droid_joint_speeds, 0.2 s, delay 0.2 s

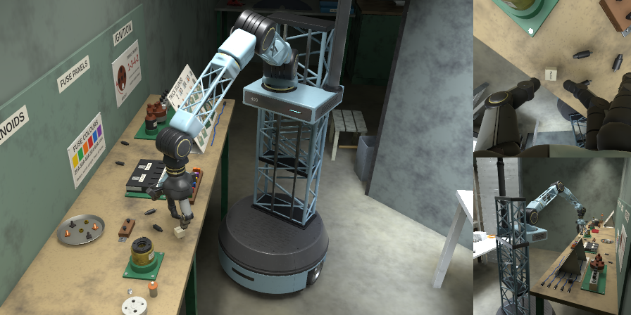R joints -18 56 -18 74 19 53 107, 869 105 85, -1 0 -100, -37 -93 0, 44, tips 0 -35 176, 30 125 157, 0 32 178, -30 125 157. Torso joints 575. Camera 1707 895 1003, -71 -48 -52, -57 82 2

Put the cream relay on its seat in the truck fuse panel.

[0.01, 0.13, 0.03, -0.03, 0.03, -0.10, -0.01, 0.71, 0.000, 0.000, 0.000, 0.000, 0.000, 0.000, 0.000, 0.000, 0.000, 0.000, 0.000, 0.000, 0.000]
